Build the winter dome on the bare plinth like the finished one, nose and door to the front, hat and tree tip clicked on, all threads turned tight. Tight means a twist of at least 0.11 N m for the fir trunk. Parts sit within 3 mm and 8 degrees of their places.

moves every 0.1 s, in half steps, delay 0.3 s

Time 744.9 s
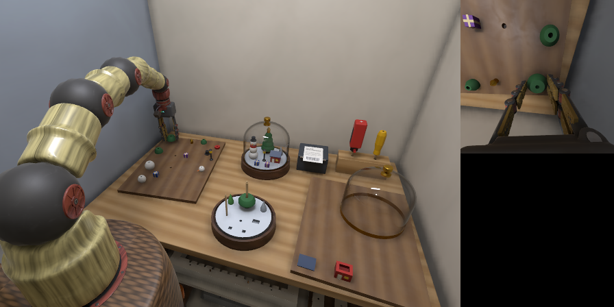C533 R422649533502600508401500516047e421540427

R561466413
R562474410
R563476407
R563478407
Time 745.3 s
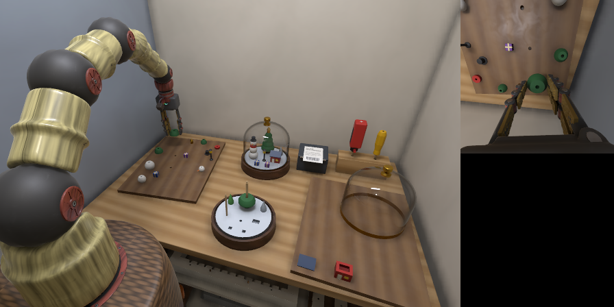C533 R433637517501600508401500516047e427518416

R563478407
R563478407
R564480409500502500500
R564480409
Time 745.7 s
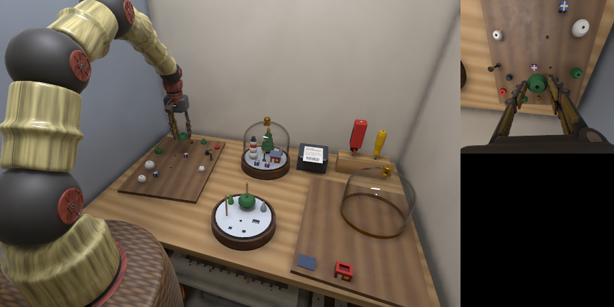C533 R446633498501600508401500516047e434503404

R563480407
R563478407
R563480407
R564478409
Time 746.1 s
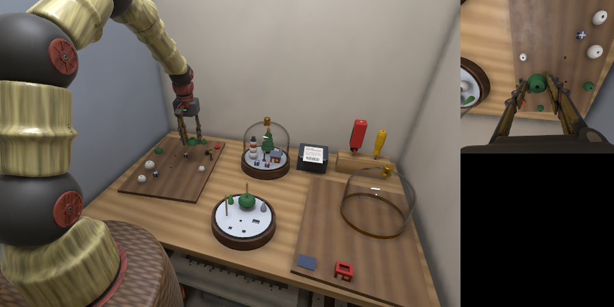C533 R458629481501600509401500517047e438495394

R564480409
R563478412
R562480410
R563480407
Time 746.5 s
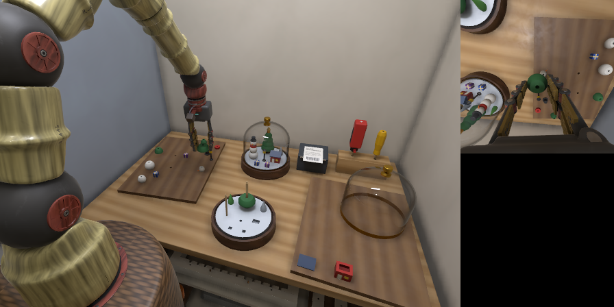C533 R473625459501600509401500517047e445485379

R563480407
R564478409
R562480410
R562480410
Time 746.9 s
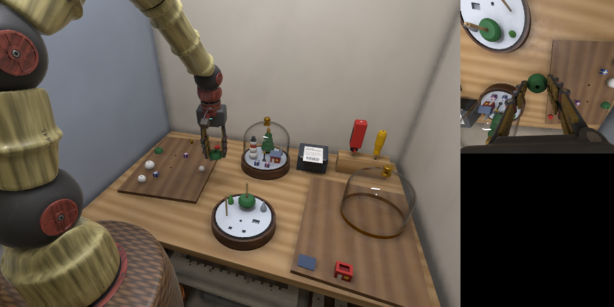C533 R485622442501600509401500517047e448481369

R563480412
R560484415
R555492422
R534508449
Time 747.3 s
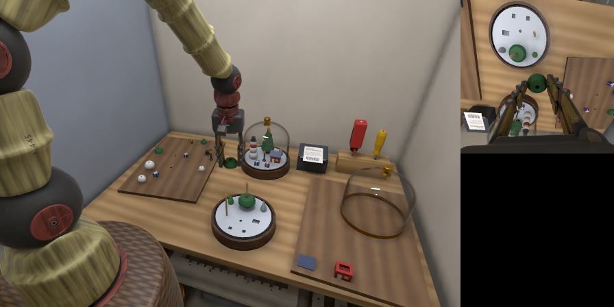C533 R498618423501600509401500517047e451477358

R514522478
R503518497
hold
hold
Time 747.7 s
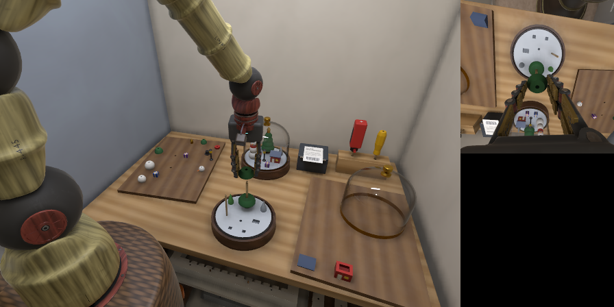C533 R509617407501600509401499517047e454475351

hold
R498496496
hold
R496498500
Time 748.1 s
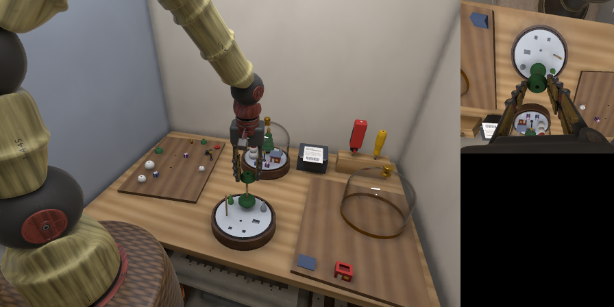C533 R510620407502600508401500517047e456476352

R495500502
hold
hold
hold
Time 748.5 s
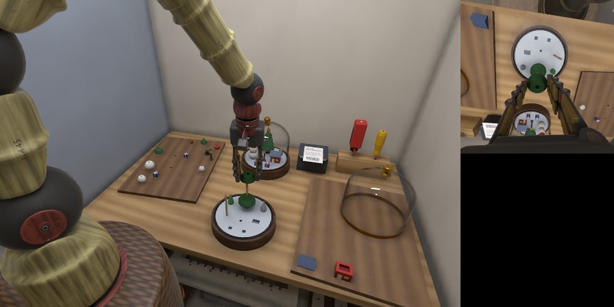C533 R510620407502600508401500517047e456476352

hold
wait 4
R497504499
R497512499
R497516497
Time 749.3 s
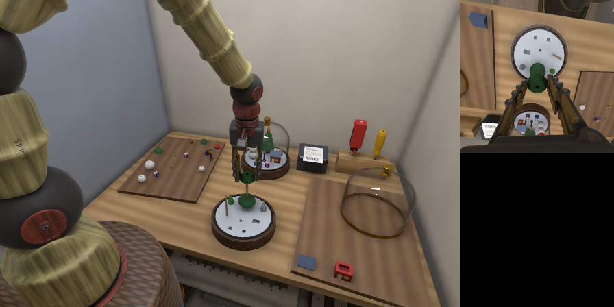C533 R509621407502600508401500517047e456476352

R497516499500500500500
R497518497
R497524497
R497534497
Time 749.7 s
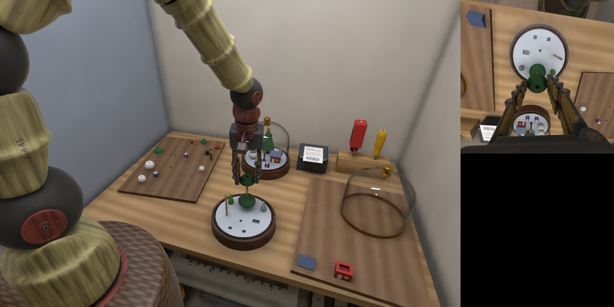C533 R509624407502600508401500517047e457478353

R499544498
R499548498
R497544499
R497532497500500500500
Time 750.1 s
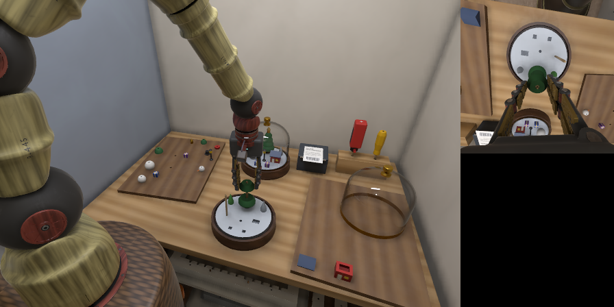C533 R509630407501600508401500517047e460480356

R497518497
R497506499
R497500499
hold
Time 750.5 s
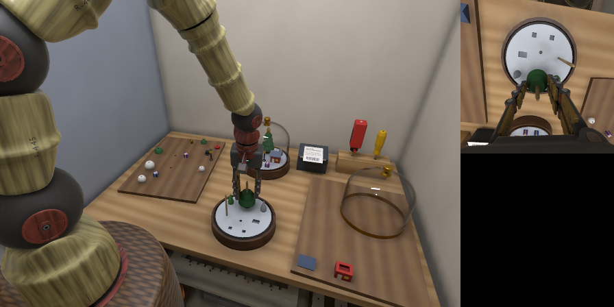C533 R509640407501600508401500517047e464486360

hold
R497500499500500500510
R497500499500500500509
hold
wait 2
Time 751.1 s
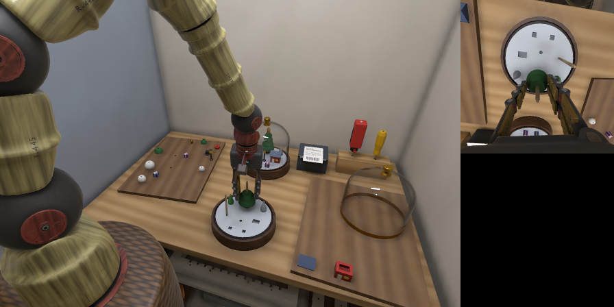C533 R509640408501600507401500517047e465486361

hold
R498496496
hold
hold
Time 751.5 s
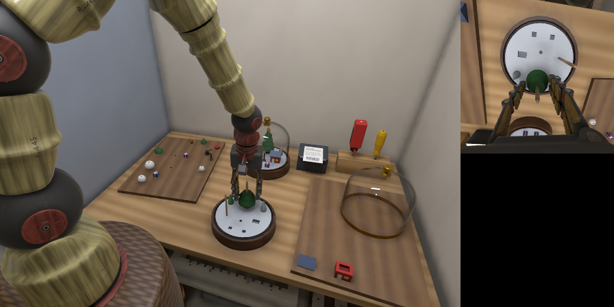C533 R509640408501600507401500517056e465486361

hold
R497480499
R497460499
R495430502
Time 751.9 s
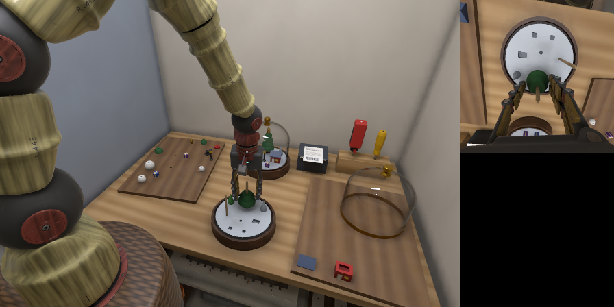C533 R509640407501600508401500517056e465486361

R487412510500500500497
R468414532
R447430553
R433454570498500501500
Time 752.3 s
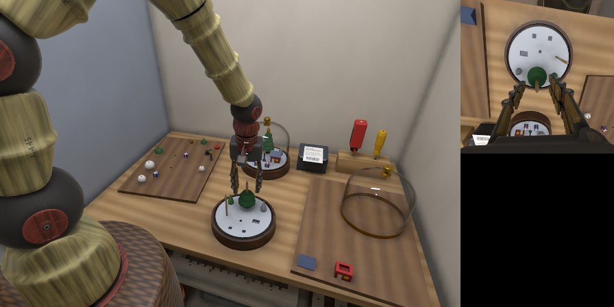C533 R508628408501600508401500517056e458480356

R427474577498500501500
R422492579
R421500578498500501500
R421504578
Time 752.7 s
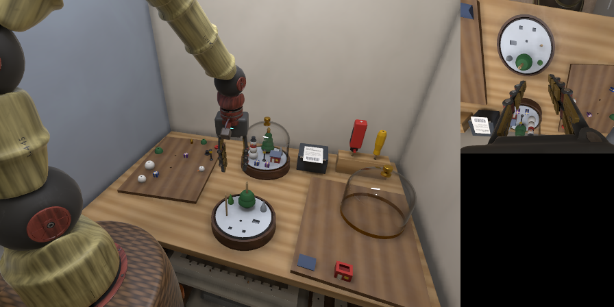C533 R495617422502600507402500517053e450476358

R421508578499500503500
R422510580
R424512579
R423512577501500502500
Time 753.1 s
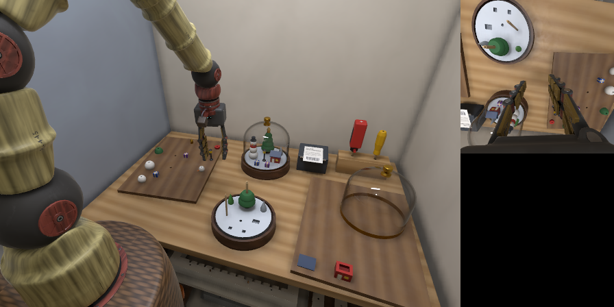C533 R481618437502600505402501517053e445477364

R423510577
R424510579501500502500
R424510579501500502500
R424510579499500503500
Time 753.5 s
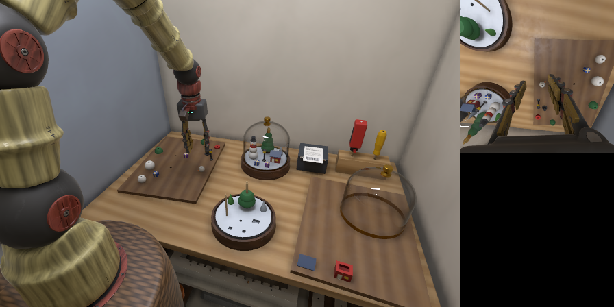C533 R464621454501600504402501517053e440482375

R424510579
R426510578
R425512576500500500500
R426510578
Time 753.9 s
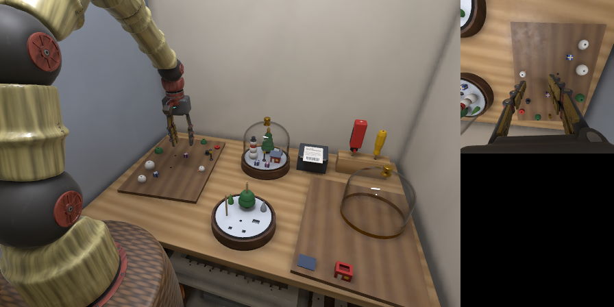C533 R445624474501600502402500517053e432490390

R425514576501500502500
R427518577499500503500
R430526574
R431538571
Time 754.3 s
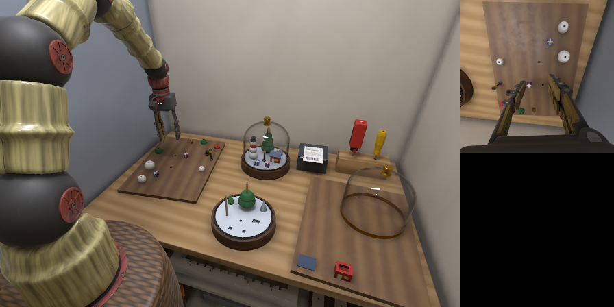C533 R431626488501600501402501518053e426497399

R437550564
R452566548501500502500
R467574533
R487564515
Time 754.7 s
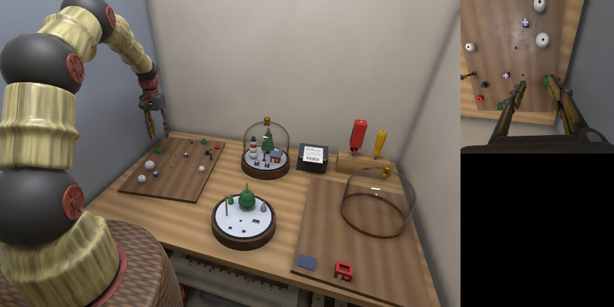C533 R415634505501600499402501517053e419511411

R497542503
R503518497
hold
hold
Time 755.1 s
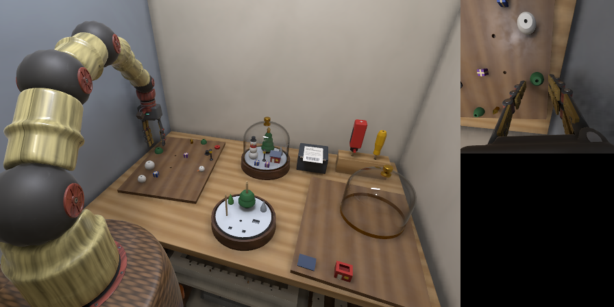C533 R409649512500600499402500518053e415527420

hold
hold
hold
R503494497
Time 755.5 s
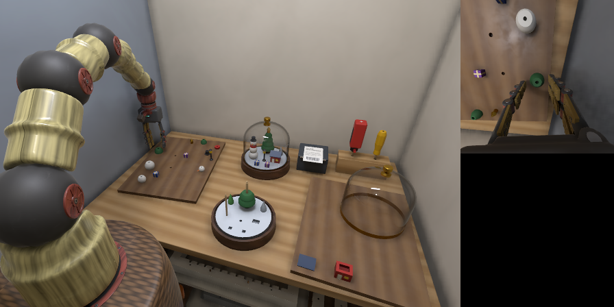C533 R409650511500600500402500517053e415527420

R505494496
hold
hold
hold
R501512497
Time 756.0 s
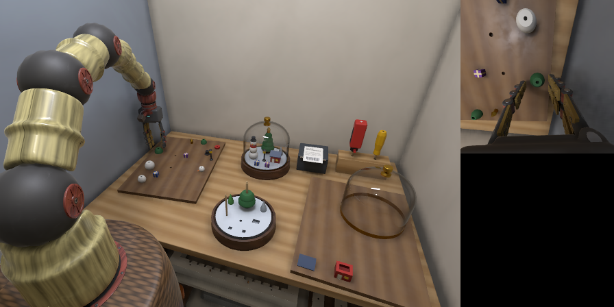C533 R409650511500600500402500517053e415527420

R503528497
R503536497
R501528497
R500514496
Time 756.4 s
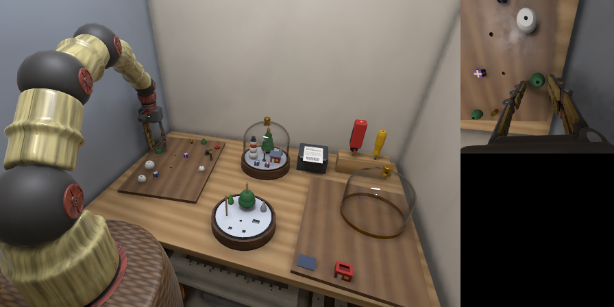C533 R409652511500600500402500518053e415529421

hold
R503500497500500500483
hold
hold
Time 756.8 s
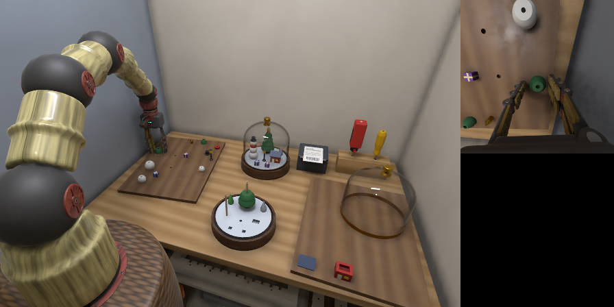C533 R409657511500600500402500517053e415532422

hold
hold
hold
hold
